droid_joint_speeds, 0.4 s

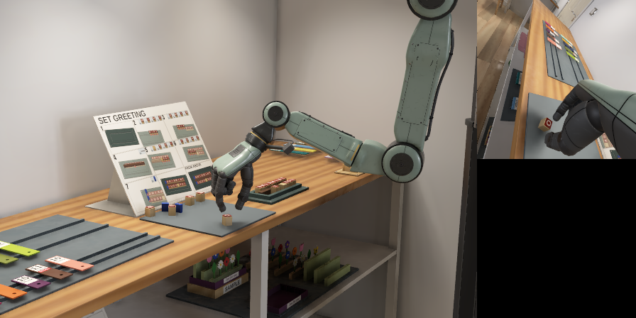R joints 18 1 112 19 -80 -43, 555 -78 910, 6 -13 -99, 91 41 0, 14, tips 19 33 149, 21 79 150, 8 53 89, -13 49 80. Torso joints 734. Base. Camera 586 1801 1419, -3 -98 -20, -100 2 1

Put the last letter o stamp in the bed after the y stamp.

[-0.01, 0.00, -0.01, 0.00, 0.01, -0.02, 0.88, 0.000, 0.000, 0.000, 0.000, 0.000, 0.000, 0.000, 0.000, 0.000, 0.000, 0.000, 0.000, 0.000, 0.000, 0.000, 0.000]
